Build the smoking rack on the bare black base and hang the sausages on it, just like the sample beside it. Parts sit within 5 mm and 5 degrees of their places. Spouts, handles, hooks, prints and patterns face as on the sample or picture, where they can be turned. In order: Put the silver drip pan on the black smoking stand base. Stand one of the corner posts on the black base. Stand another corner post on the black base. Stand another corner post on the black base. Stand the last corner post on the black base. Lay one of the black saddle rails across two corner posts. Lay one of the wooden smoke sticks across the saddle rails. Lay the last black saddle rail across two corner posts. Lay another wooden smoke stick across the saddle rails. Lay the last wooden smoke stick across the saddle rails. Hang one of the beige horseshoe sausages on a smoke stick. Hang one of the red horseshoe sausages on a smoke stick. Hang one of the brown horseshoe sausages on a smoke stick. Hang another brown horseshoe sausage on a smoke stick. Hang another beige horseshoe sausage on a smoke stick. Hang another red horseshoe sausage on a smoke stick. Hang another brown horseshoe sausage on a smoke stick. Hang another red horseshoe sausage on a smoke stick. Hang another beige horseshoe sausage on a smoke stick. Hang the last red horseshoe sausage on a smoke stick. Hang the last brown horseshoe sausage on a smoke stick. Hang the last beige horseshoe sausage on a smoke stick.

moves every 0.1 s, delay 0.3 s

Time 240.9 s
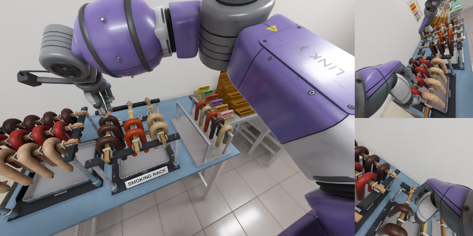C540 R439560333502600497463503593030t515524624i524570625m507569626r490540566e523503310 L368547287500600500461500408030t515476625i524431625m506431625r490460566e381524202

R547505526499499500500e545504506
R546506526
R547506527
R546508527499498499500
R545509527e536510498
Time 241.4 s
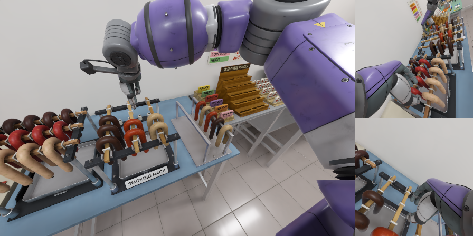C540 R461560346502600497462504593030t515524624i524569625m507569626r490540566e545502315 L368547287500600500461500408030t515476625i524431625m506431625r490460566e381524202

R544511526499498499500e534510496
R545512527e531512496
R545512527e529512495
R546511528e528513494
R544512526e524513494
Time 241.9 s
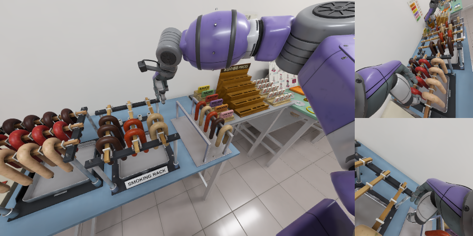C540 R486564361502600496460505591030t515524624i524569625m507569626r490540566e566508315 L368547287500600500461500408030t515476625i524431625m506431625r490460566e381524202

R544512526e521512494
R546512527500499500500e519511494
R544511526
R545512526
R541512524
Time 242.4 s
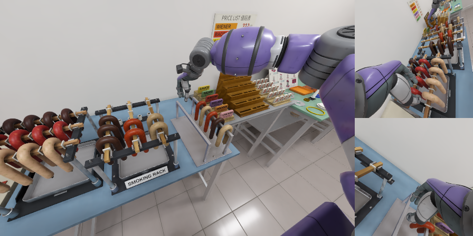C540 R510571376503600495459506591030t515524624i524569625m507569626r490540566e580515312 L368548287500600500461500408030t515476625i524431625m506431625r490460566e381524202

R529512518
R516511510
R507507504
hold
hold
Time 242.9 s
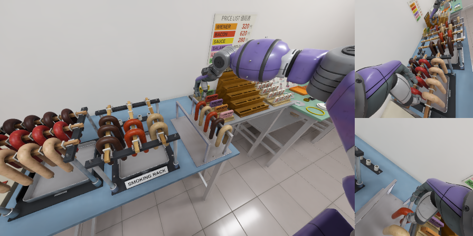C540 R531577388502600495458506591030t515524624i524569625m507569626r490540566e586521310 L368548287500600500461500408030t515476625i524431625m506431625r490460566e381524202

hold
R500505500501501500500
R501510500502502501500
R501514499
R501514499e501503500
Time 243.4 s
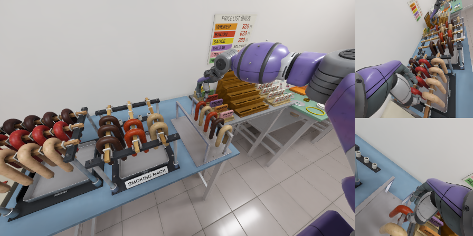C540 R533579390503600495458505591030t515524624i524569625m507569626r490540566e586522310 L368548287500600500461500408030t515476625i524431625m506431625r490460566e381524202

R500513500e499500500
R500511500
R500507501
R500505500
hold
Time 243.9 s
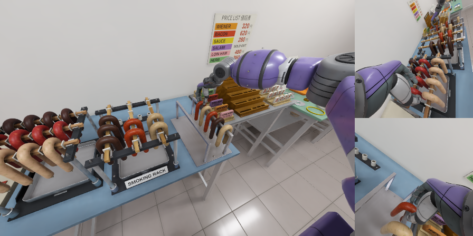C540 R533586389502600497460503591030t515524624i524569625m507569626r490540566e587524310 L368547287500600500461500408030t515476625i524431625m506431625r490460566e381525202

hold
Rt500503500i500498500m500497500
Rt500505500i500496500m500494500
Rt500505500i500495500
Rt500505500i500495500m500494500
Rt500504500i500495500m500494500
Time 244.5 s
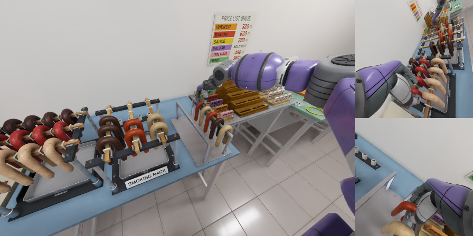C540 R533588389502600497460504591029t515525624i524569625m507569626r490540566e586524310 L368548287500600500461500408030t515476625i524431625m506431625r490460566e381524202

Rt500500499i500499500m500499500
Rt500505498i500499499m499498498
Rt501510497i499497498m499496497r500500497
R500497500t501512497i499496498
R500484500m500495498r500500497
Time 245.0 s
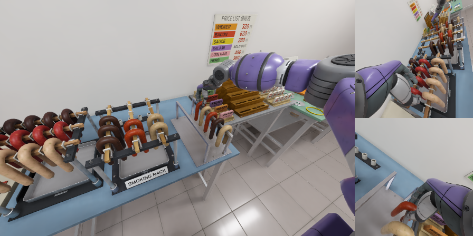C540 R533588390502600497460503591019t515528625i524563626m507562626r490540566e586524310 L368548287500600500461500408030t515476625i524431625m506431625r490460566e381524202

R500468500r500500497
R500454500t501509498i500495499
R500448500r500500497
R500449500e498481497
R496452498r500501497e496479497
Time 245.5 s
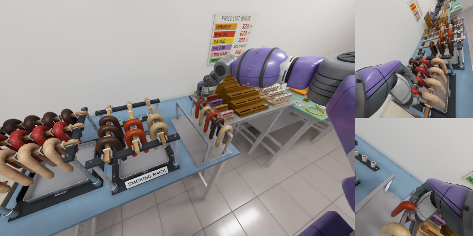C540 R533581389502600497460503591017t515531624i523563625m506562625r490540562e587522309 L368548287500600500461500408030t515476625i524431625m506431625r490460566e381524202

R485460491
R471467483
R462475477t500510497r500501498
R457477474
R455480472e484483502
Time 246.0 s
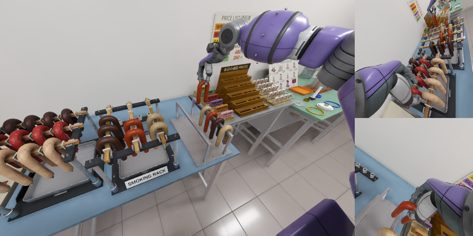C540 R530556388501600497460503592018t515530624i524563625m506562625r490541558e586513308 L368548287500600500461500408030t515476625i524431625m506431625r490460566e381524202

R456480473e481481502
R456480473500501500500e478481502
R456479473e476482502
R456481472e473482502
R455481472e470482501
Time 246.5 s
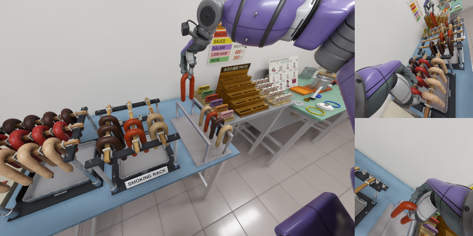C540 R508543374502600497460503592017t515531624i524563625m506563625r490542556e578504309 L368548287500600500461499408030t515476625i524431625m506431625r490460566e381524202

R454485472e468484500
R453489472e466485499
R453494471
R454498471
R454503471
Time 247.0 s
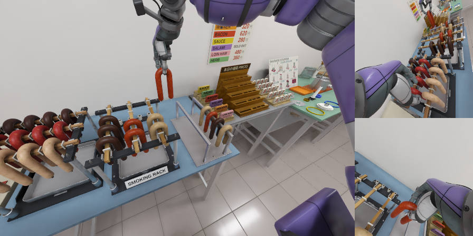C540 R484533359502600497461503592017t515531624i524563625m506563625r490542556e563494310 L368548287500600500461499408030t515476625i524431625m506431625r490460566e381524202

R457506473e463494496
R469510480e472495496
R480511487e483499498
R492507495e493502501
hold
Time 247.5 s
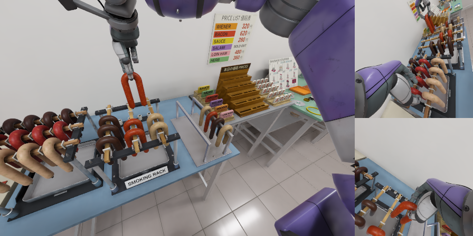C540 R460533343502600497461503592017t515531624i524563625m506563625r490542556e544490308 L368547287500600500461500408030t515476625i524431625m506431625r490460566e381524202

hold
R501500500500501500500
hold
hold
R500507499501499501500
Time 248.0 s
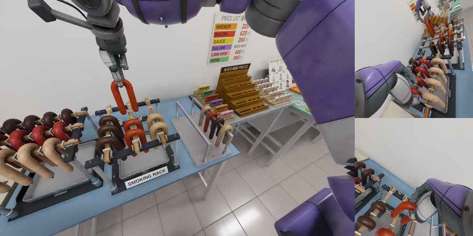C540 R455537340502600497461503592017t515531624i524563625m506563625r490542556e539490308 L368548287500600500461500408030t515476625i524431625m506431625r490460566e381524202

R500514499502499501500
R501517500503499501500
R500514499503499502500
R500512499
R501511499501500501500
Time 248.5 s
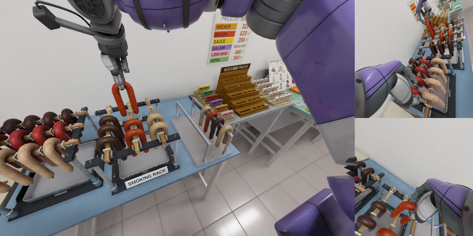C540 R455540339501600499461502592017t515531624i524563625m506563625r490542556e540491309 L368548287500600500461500408030t515476625i524431625m506431625r490460566e381524202

R501519500
R500529500e499508504
R499537500
R500540500
R500536500
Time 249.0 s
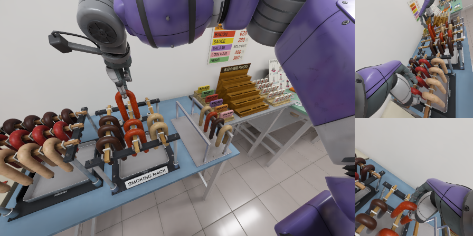C540 R455548339499600502460498592017t515531624i524563625m506563625r490542556e541494311 L368548287500600500461500408030t515476625i524431625m506431625r490460566e381524202

R500528500
R500515499
hold
hold
hold
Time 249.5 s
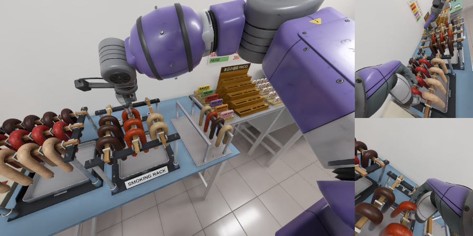C540 R455566339499600502460498592017t515531624i524563625m506563625r490542556e540501314 L368547287500600500461500408030t515476625i524431625m506431625r490460566e381524202

Rt501505499i499497499m500497499
Rt499500500i500499500m500499500
Rt500499500i500501500m500501500
Rt500499500i500502500m500502500
Rt500498500i500503500m500503500
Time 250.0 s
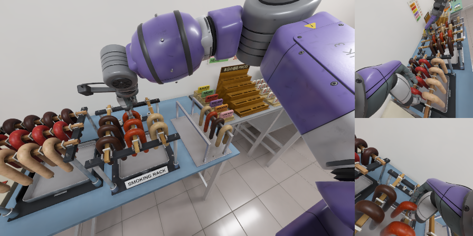C540 R455568339499600502460498592018t515530624i524563625m507563625r490542556e540502314 L368548287500600500461500408030t515476625i524431625m506431625r490460566e381524202

Rt500497500i500503500m500503500
Rt500497500m500503500
Rt500497500
Rt500497500
hold
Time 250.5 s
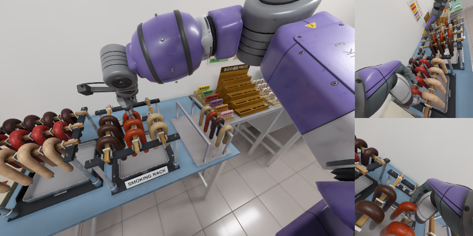C540 R455568339499600502460498592023t515528624i524566625m507565626r490542556e540502314 L368548287500600500461500408030t515476625i524431625m506431625r490460566e381524202

R500493500e500495498
R500482500t501498500e502488495
R509476504i500501500m500501500r500499503
R524479510t501500500r500499505
R538486516500501500500i500501500r500498507
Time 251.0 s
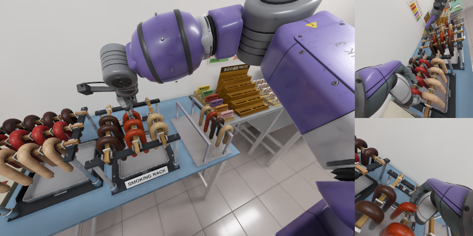C540 R455566339499600502460498592028t514525624i524567625m507568626r490542556e540501314 L368548287500600500461500408030t515476625i524431625m506431625r490460566e381524202

R546493520i500501500r500499506e542499498
R550499522499502499500t500500501r500499505
R550503522498503499500r500500503
R550509522498503499500
R549514523499503499500e538513494
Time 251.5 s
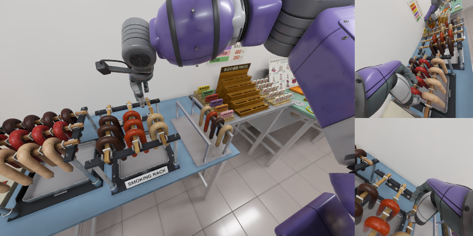C540 R469557345499600502461497592029t515524624i524569625m507569626r490540563e554498313 L368547287500600500461500408030t515476625i524431625m506431625r490460566e381524202

R548517523499503500500e535514493
R547517522499502500500e532514492
R547516522
R548516522500501499500
R548515522499502499500
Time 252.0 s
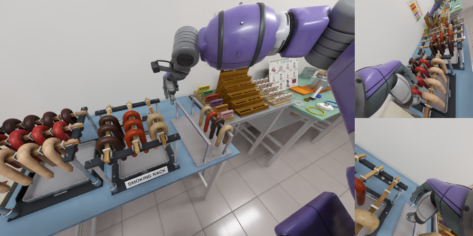C540 R496563358499600500466500594030t515524625i524569625m507569626r490540566e576504310 L368548287500600500461500408030t515476625i524431625m506431625r490460566e381524202

R549515522e523513489
R548515522500501500500e521513489
R545515521e518513490
R539515518500501500500e514512492
R526514511e507507496
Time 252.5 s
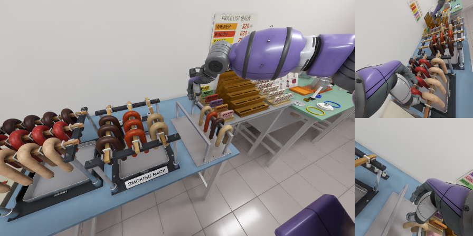C540 R522571370500600498468502595030t515524625i524569625m507569626r490540566e591513305 L368548287500600500461500408030t515476625i524431625m506431625r490460566e381524202

R513510506
hold
hold
hold
R500500500
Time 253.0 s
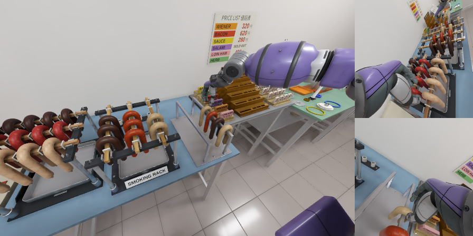C540 R539578378500600498469502595030t515524625i524569625m507569626r490540566e597518301 L368547287500600500461500408030t515476625i524431625m506431625r490460566e381524202

R500502499500499500500
R499505499500496500500
R499506498500494499500
R499505499500495499500
R500507499500497500500
R500511500
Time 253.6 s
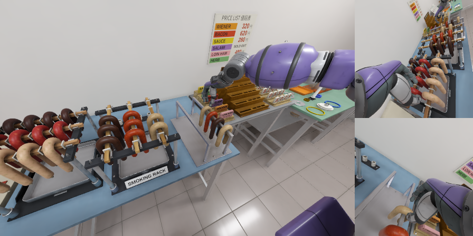C540 R539579378500600498466502594030t515524625i524569625m507569626r490540566e598518301 L368547287500600500461500408030t515476625i524431625m506431625r490460566e381524202

R500514500
R500514500
R500510500
hold
R500501500
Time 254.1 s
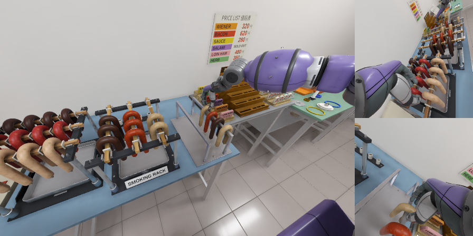C540 R538585377501600498462502592030t515524625i524569625m507569626r490540566e597520302 L368547287500600500461500408030t515476625i524431625m506431625r490460566e381524202

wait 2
Rt500506500i500496501m500494500
hold
Rt500506500i500495500m500494500
Rt500506499i500493499m500494499
Rt500501499i500493499m500499499
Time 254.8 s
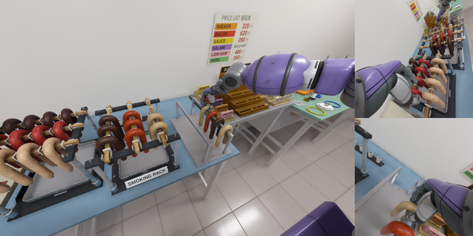C540 R538587377501600498462502592028t515525625i524568625m507568626r490540566e597521302 L368547287500600500461500408030t515476625i524431625m506431625r490460566e381524202

Rt500504499i499499500m499498499
Rt500509498i499498499m499496499r500500499
Rt501514496i499497498m499494498r500500497
R500492500i499495498
R500478500i499494498m500494497r500500497
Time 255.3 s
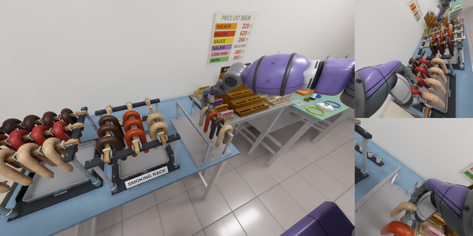C540 R538587377501600498462502592019t515528625i524562626m507563625r490540566e597521302 L368547287500600500461500408030t515476625i524431625m506431625r490460566e381524202

R500463500m500493497r500500497
R500454499t500511497e502485495
R500450500r500500497e500483496
R500450500
R494459498r500501497
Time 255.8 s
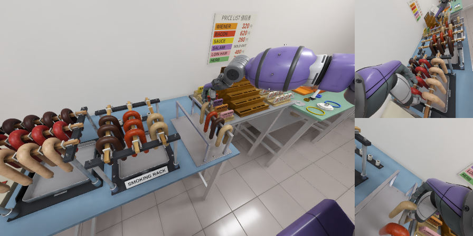C540 R538581377501600498462502592017t515531624i524563625m506563626r490540562e598519301 L368547287500600500461500408030t515476625i524431625m506431625r490460566e381524202

R484464494e493491503
R474471488
R465474484r500501499
R458474482500499500500
R457475481
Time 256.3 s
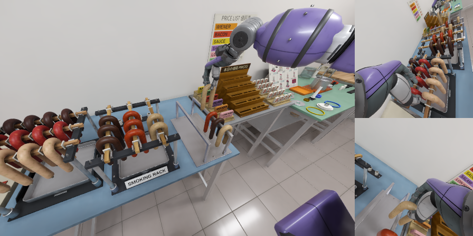C540 R535555376501600498462502592017t515531624i524563625m506563626r490541557e597512300 L368548287500600500461500408030t515476625i524431625m506431625r490460566e381524202

R458476481r500501499
R458475481500499500500
R457477481
R457479481499499500500
R455484480
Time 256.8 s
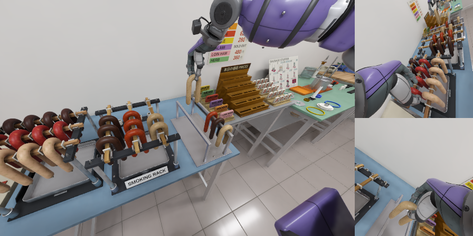C540 R515541366501600498461502592017t515531624i524563625m506563626r490542556e587504304 L368547287500600500461500408030t515476625i524431625m506431625r490460566e381524202

R454491480
R453498479
R455504480500499500500e465489504
R462508483
R474510488
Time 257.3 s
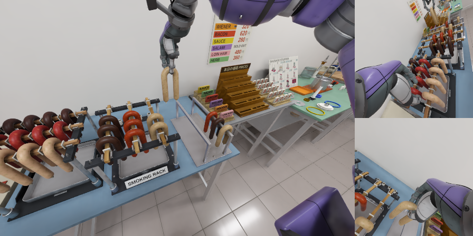C540 R491532355501600498460503592017t515531624i524563625m506563626r490543556e570496308 L368547287500600500461500408030t515476625i524431625m506431625r490460566e381524202

R488509494
R496505498
R500501500
hold
hold
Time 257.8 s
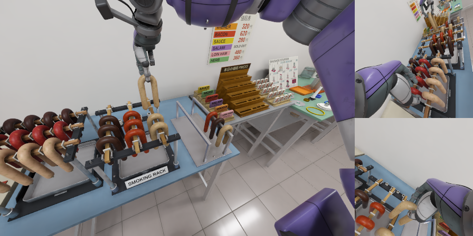C540 R474536348502600498459503591017t515531624i524563625m506563626r490543556e558493310 L368548287500600500461500408030t515476625i524431625m506431625r490460566e381524202

R500505500502500500500
R500511500503500500500
R501513500504499500500
R501512499504499500500
R500511499503499501500
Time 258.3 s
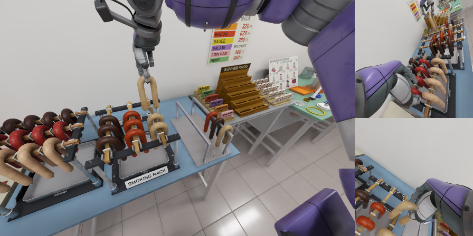C540 R474537347501600499459502591017t515531624i524563625m506563626r490543556e558494310 L368548287500600500461500408030t515476625i524431625m506431625r490460566e381524202

R499509499503499501500
R500508499
R501508500502500500500
R500517500e501504502
R500528500e500508504
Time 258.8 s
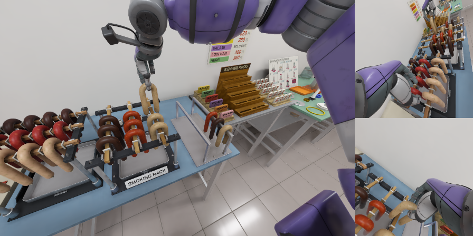C540 R474543347501600504458496590017t515531624i524563625m506563626r490543556e559496311 L368548287500600500461500408030t515476625i524431625m506431625r490460566e381524202

R500537500e499513506
R500540500e499516507
R500536500e498514506
R500527500
R500516499
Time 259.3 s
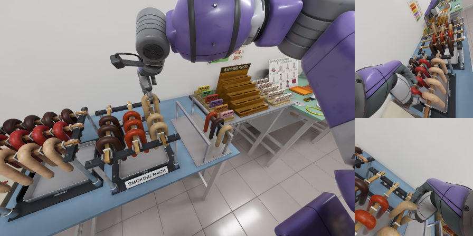C540 R474555348500600507457494590017t515531624i524563625m506563626r490543556e560500313 L368548287500600500461500408030t515476625i524431625m506431625r490460566e381524202

hold
R500499500
hold
Rt500508498i499495499m500495498
Rt500503500i500498500m500498500
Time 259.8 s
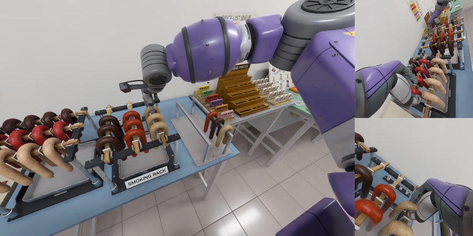C540 R474567347500600507457494590017t515531624i524563625m506563626r490543556e559505315 L368547287500600500461500408030t515476625i524431625m506431625r490460566e381524202

Rt500499500i500501500m500501500
Rt500499500i500502500m500501500
Rt500499499m500502499
Rt500498500i500503500m500502500
Rt500496500i500504500m500505500r500499502
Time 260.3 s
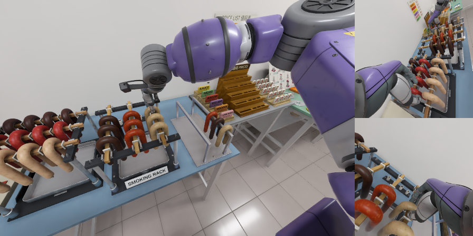C540 R474567347500600507457494590019t515529625i524564626m506563626r490543556e559505315 L368547287500600500461500408030t515476625i524431625m506431625r490460566e381524202

Rr500499505
Rr500499505
Rt500498500r500499506
R500498500t500498500r500499505
R500488500r500499504
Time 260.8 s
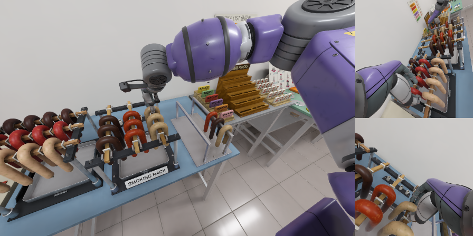C540 R474567347500600507458494590027t515526624i524568626m506568626r490542558e559505315 L368548287500600500461500408030t515476625i524431625m506431625r490460566e381524202

R502479501
R513478504
R527483508r500500501
R539490512500501500500e535500491
R545498513499502500500e539504489
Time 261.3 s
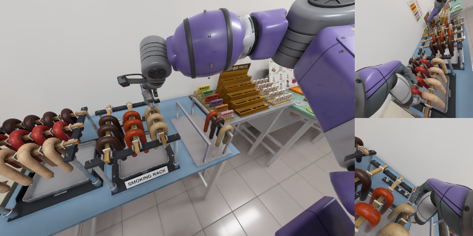C540 R474562348500600507457494590030t515524624i524569626m506569626r490540565e560503314 L368548287500600500461500408030t515476625i524431625m506431625r490460566e381524202

R548505513499502500500e539511489
R548512512499502499500e539515488
R548516512499502499500e536516487
R547519511e535517485
R546518510500501500500
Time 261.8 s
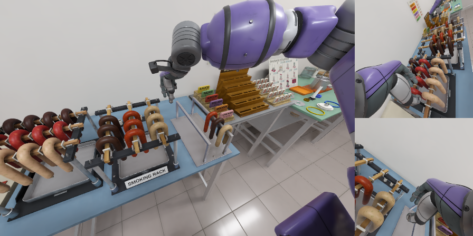C540 R494559354500600506459494591030t515524624i524569626m506569626r490540566e578505310 L368548287500600500461500408030t515476625i524431625m506431625r490460566e381524202

R546518510
R547518510499501500500
R546517510
R546517510
R542517510500501500500
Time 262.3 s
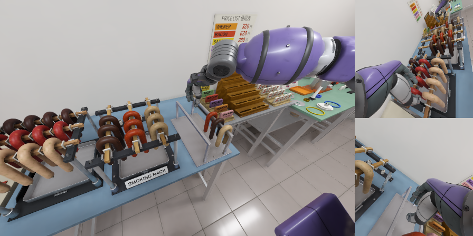C540 R520568360501600505462495592030t515524624i524569626m506569626r490540566e597515301 L368548287500600500461500408030t515476625i524431625m506431625r490460566e381524202

R531516507
R517513504
R507508502
hold
R500500500
